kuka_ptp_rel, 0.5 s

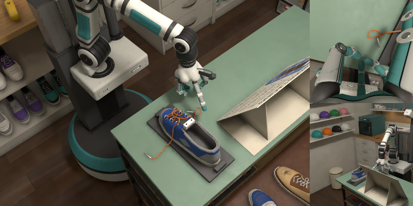R joints -19 3 107 -3 62 149, 519 151 57, 13 0 -99, -61 -79 -8, 13, tips 0 -15 133, 113 -36 129, 9 11 133, -8 12 133, -113 -37 129. Torso joints 455. Base. Camera 1087 -420 1114, -48 33 -81, 66 75 -8

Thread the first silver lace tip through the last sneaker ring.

PTP_REL {A1 4.27, A2 12.79, A3 -11.44, A4 2.53, A5 4.52, A6 -4.31}
GRIP(13.4)
